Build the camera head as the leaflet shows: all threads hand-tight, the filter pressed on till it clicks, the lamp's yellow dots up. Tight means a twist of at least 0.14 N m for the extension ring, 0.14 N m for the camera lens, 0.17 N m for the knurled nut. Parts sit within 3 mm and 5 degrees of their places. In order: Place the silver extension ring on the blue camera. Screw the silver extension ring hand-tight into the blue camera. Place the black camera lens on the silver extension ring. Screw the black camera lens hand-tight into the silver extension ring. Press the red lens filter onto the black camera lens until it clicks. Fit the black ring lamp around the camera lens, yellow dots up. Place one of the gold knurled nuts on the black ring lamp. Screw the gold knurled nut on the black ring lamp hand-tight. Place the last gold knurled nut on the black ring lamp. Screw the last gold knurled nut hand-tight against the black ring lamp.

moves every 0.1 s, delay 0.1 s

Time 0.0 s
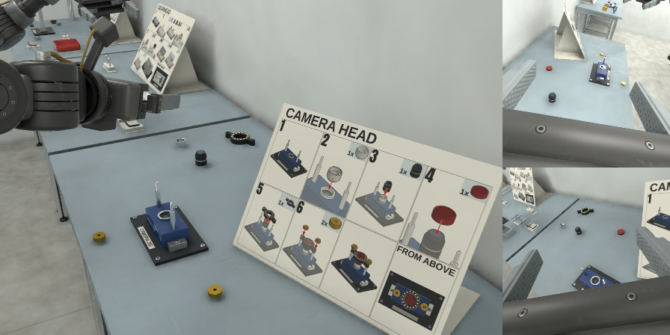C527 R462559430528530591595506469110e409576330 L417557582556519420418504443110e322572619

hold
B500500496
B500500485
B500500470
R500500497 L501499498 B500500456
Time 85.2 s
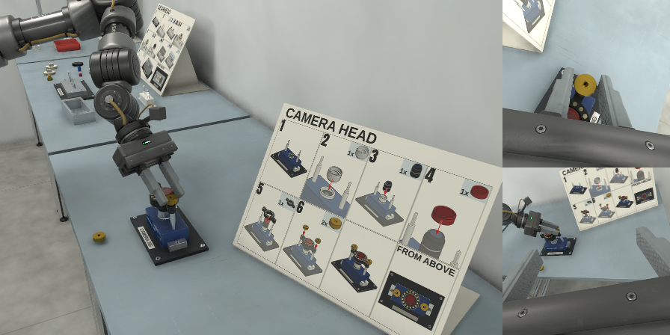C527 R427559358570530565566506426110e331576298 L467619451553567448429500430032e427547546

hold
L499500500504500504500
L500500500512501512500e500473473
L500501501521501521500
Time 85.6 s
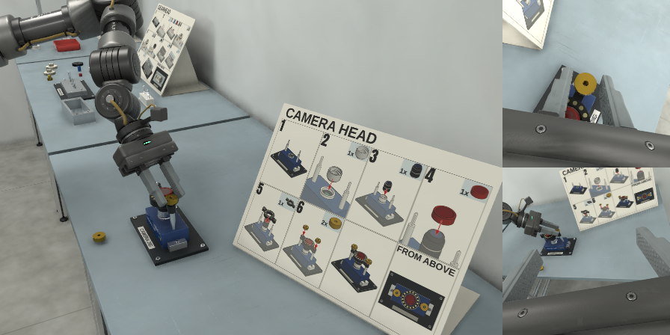C527 R427559358570530565566506426110e331576298 L467619451549571450429500430032e427546545

L499501502528500527500
L498502503531499529500
L497502503529499528500
L496501502522491524500e490501417
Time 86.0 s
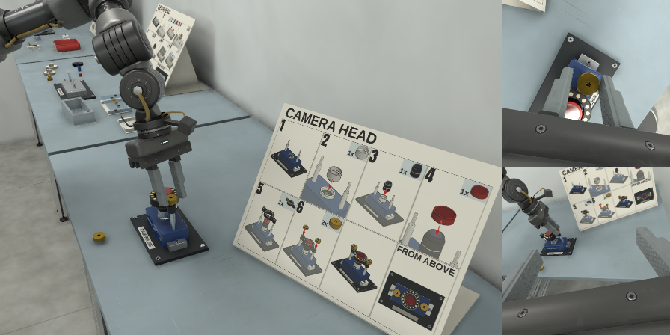C527 R427559357570530565566506425110e331576298 L467620452516597484428500430032e427533519

L498499500511471514500e493506450
L499498500503453504500
L499500502500446500500e503508499
L500501502500445500500
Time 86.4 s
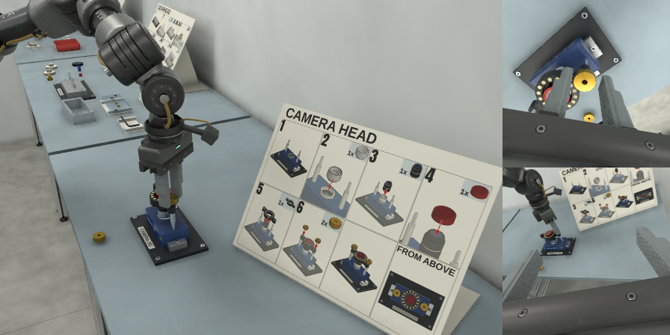C527 R427559357570530565566506426110e331576298 L466620452500600500469500405032e425535498

L501500500500446500500e501503499
L501500499500446500500e500499499
L499500500500445500500e500498497
L499500501500446500500e500500499
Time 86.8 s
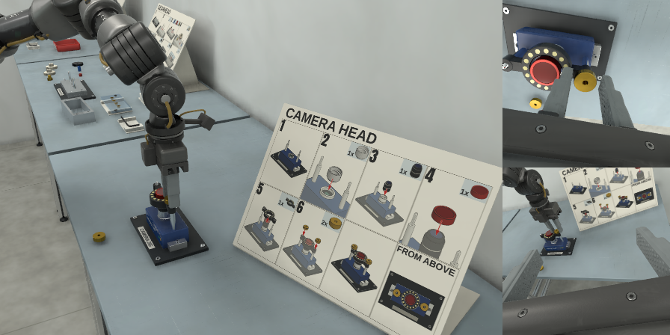C527 R427559357570530565566506426110e331576298 L466620452500600500547500412032e426537498

L500500501500446500500e500500499
L500500501500446500500e500500499
L500500500500446500500e500500499
L500500500500445500500e500501499
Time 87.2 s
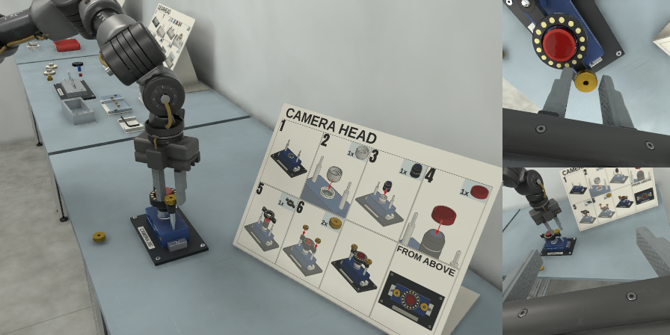C527 R427559358570530565566506426110e331576298 L466620453500600500596500472032e425537498

L500500500500445500500e500501499
L500500500500445500500e500501500
L500500500500445500500e499498500
L499500500500445500500e500500500
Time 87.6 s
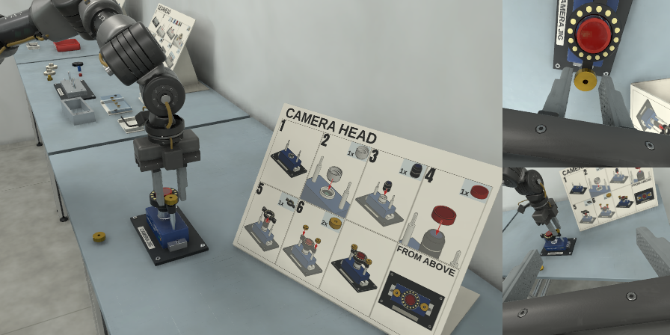C527 R427559358570530565566506426110e331576298 L466620452500600500586500551032e425537498

L499499500500446500500e500500501
L500500500499454500500
L500500501500474500500
hold
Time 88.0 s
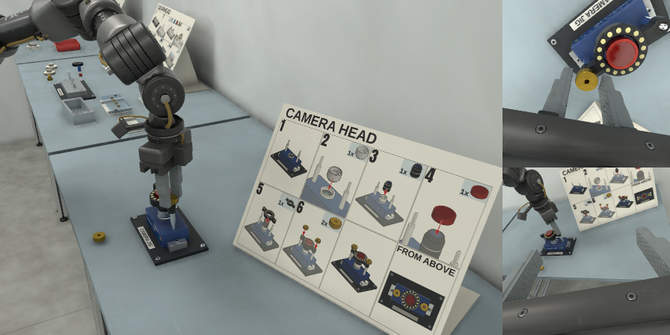C527 R427559357570530565566506426110e331576298 L466620452500600500533500595032e426537498

hold
hold
L500500500500502500468
L501500500499508500500
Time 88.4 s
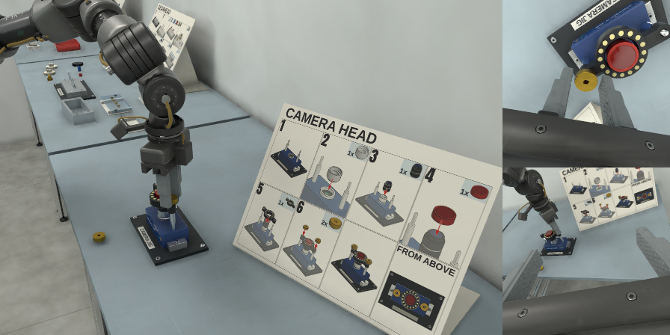C527 R427559357570530565566506426110e331576298 L466620453500600500531500595032e426538498

L501500500499528500500
L500499500500548500500e495488498
L499500501501557500500
L499500501500560500500
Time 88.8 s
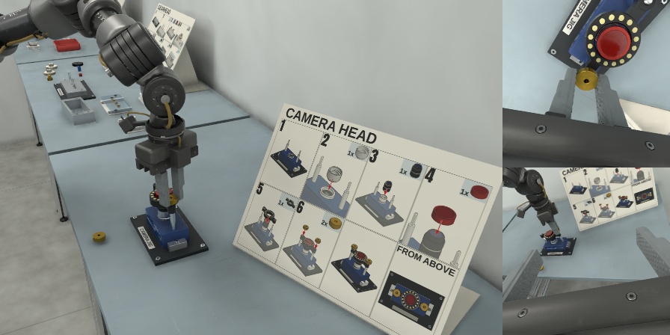C527 R427559357570530565566506426110e331576298 L466620452500600500572500570024e425536498

L500500501500560500500
L500500502500559500500e497493497
L500499502501559500500e498497499
L501499502501560499500e499499499
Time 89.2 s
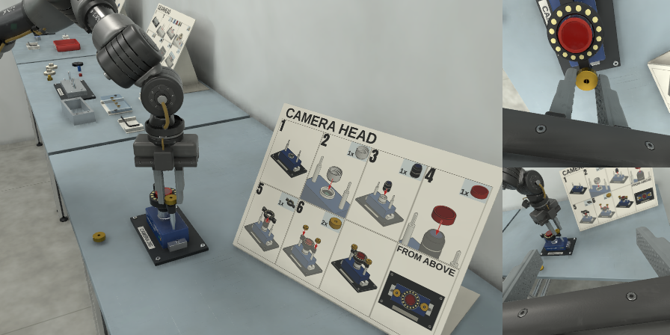C527 R427559357570530565566506426110e331576298 L466620452500600500599500488024e423531497

L501499502500559499500e500500500
L501499502500559500500e500500500
L501499502500559500500e500499500
L502499501500559499500e500499500
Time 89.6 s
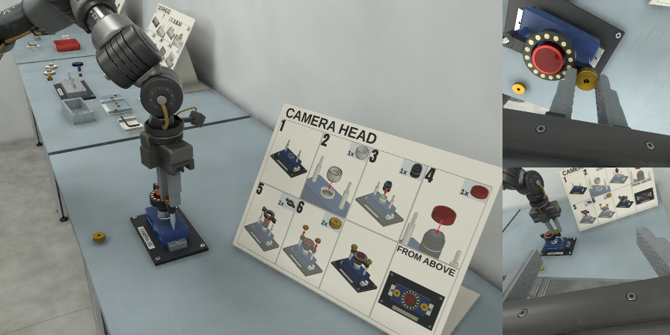C527 R427559357570530565566506426110e331576298 L466620452499600500555500416024e423531496

L502499501500559499500e500500500
L502499501500559499500e500500501
L502499501500559499500e500499501
L502499500499559500500e500499501
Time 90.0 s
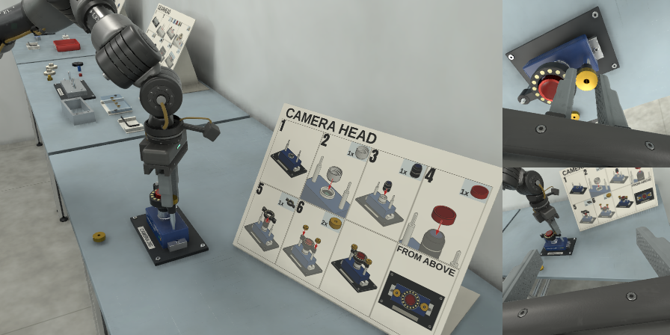C527 R427559358570530565566506426110e331576298 L466620453500600501471500404024e423531496

L502499500499559500500e500499501
L502499500500559499500e500500501
L502499500500560499500e500500501
L501500499499555500500e501501501
